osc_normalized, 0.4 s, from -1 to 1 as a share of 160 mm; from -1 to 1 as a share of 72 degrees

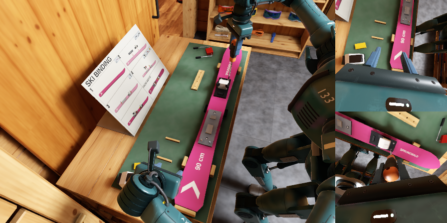R 383 -243 222, 0 0 -100, 58 -82 0, 33. L 462 316 168, -2 -62 -79, -100 4 0, 56. Base. Camera 338 536 745, 28 -57 -77, -93 -36 -7

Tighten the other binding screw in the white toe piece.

[-0.002, 0.004, -0.003, 0.007, 0.003, 0.654, 1.00, 0.000, 0.000, 0.000, 0.000, 0.000, 0.000, -0.02, 0.000, 0.000, 0.000]
